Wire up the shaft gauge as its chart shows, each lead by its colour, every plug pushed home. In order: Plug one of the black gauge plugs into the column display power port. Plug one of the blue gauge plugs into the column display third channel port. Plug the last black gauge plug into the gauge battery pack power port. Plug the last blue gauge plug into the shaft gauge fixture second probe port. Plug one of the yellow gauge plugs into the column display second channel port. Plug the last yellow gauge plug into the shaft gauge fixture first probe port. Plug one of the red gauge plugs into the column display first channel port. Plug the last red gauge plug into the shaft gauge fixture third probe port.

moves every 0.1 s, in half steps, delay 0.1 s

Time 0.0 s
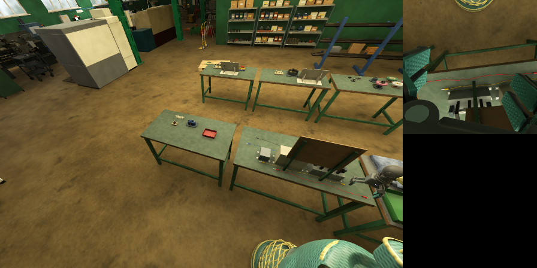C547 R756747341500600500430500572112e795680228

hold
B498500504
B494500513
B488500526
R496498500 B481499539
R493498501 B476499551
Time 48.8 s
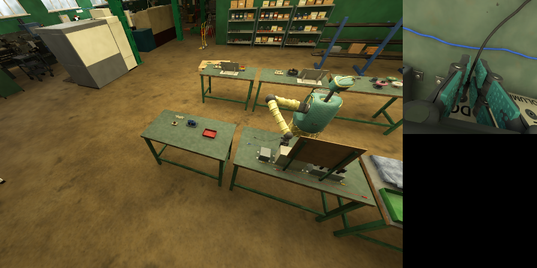C547 R715841495498600494593500463011e692739607

R494500484
hold
hold
R500500496
R501500503
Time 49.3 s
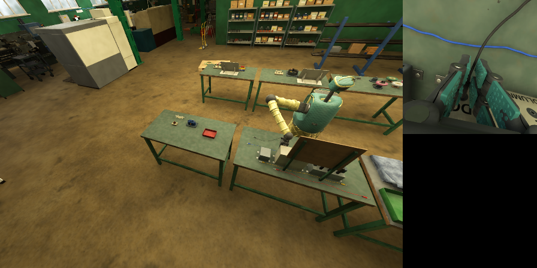C547 R715841494498600495593500463011e692738606

R503498503
hold
hold
R504498502500500500521
hold
R502498501
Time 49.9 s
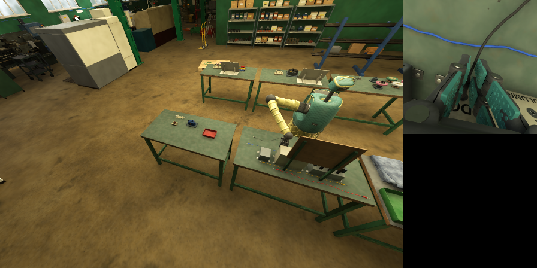C547 R715841494497600494593500463013e692738607

hold
R502488501
R504468506
R498456519500506500516e498490532
R485456533500516500500e495494548
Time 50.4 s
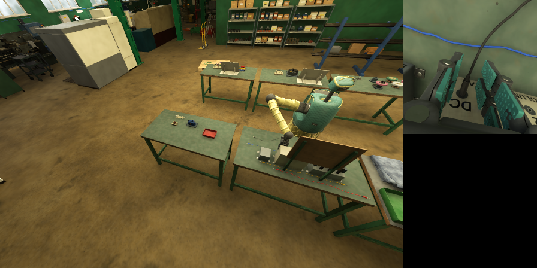C547 R715838495497600494593500463032e693737609

R471468544500526500500e494500557
R464476550500532500500
R461480552500536500500
R459480552502536501500
R457484551502536501500
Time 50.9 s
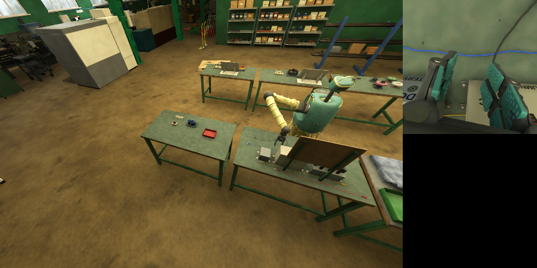C547 R707829507496600493581499441048e691736625

R453488545502536501500e496514553
R449490540502536501500
R446494537502536501500
R443494533500534500500
R439496527500534500500e496514527
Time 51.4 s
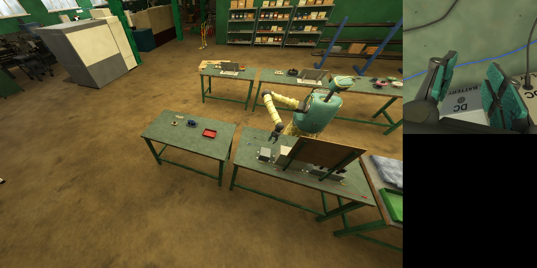C547 R693826519494600496556500417048e690739638

R436500524502536501500e495514520
R435504523502536501500e498510514
R435502523502536501500e499508513
R435500521502536501500e498508510
R436502519499536502500
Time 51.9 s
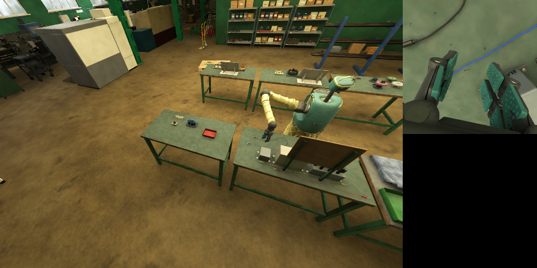C547 R675826526494600498525500403048e689743645

R434508518499534502500
R436510515502534501500
R438514511502536501500e497504488
R440518506501536503500e496508485
R441522504499534502500
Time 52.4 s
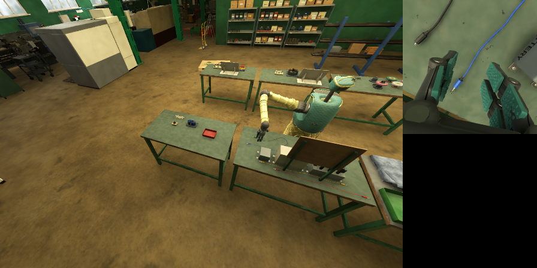C547 R656829531494600501490500400048e689744644

R447522500499530502500
R459520499501524503500
R470514497499518502500
R480510500500512500500
R488504501500506500500
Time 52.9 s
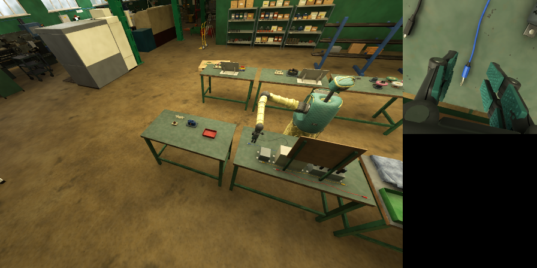C547 R643835531494600502465500406048e688745638

hold
hold
hold
hold
R502526501500500500482
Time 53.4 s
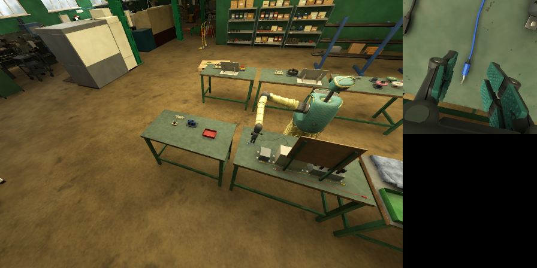C547 R641835531494600503462500407048e688745637

R504552502500498500500e492520494
R502564501e490526493
R502560501499496502500e493520492
R504546502e494514493
R504530502e496510494
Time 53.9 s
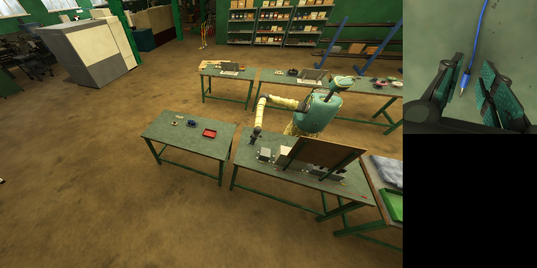C547 R641848531494600503464500407030e686750635

R503518499e497508497
R501512498
R500506500
hold
hold
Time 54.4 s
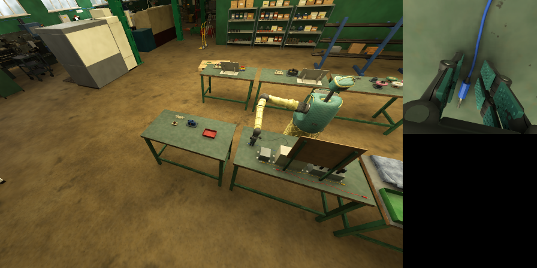C547 R642853531494600502464500407030e686751634

R500506500502500501490
R500506500502500501490
R502506501500500500476
hold
hold
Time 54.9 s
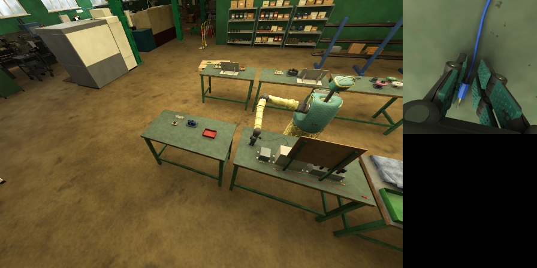C547 R642853531494600502464500407020e686751634

hold
R500492500
R500472500
R513450500502494501500
R534440498502486501500e507484523
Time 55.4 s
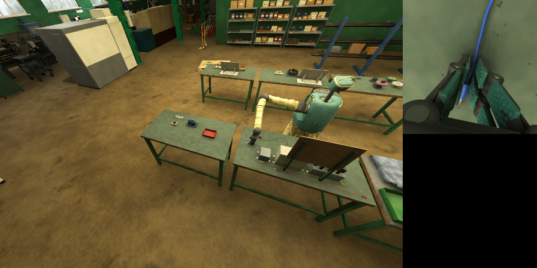C547 R641851531494600502464500407013e686751635

R552444497500476500500
R566452499500468500500
R571456499500466500500
R572458497501466498500e506492525
R572462496501466498500e505496522
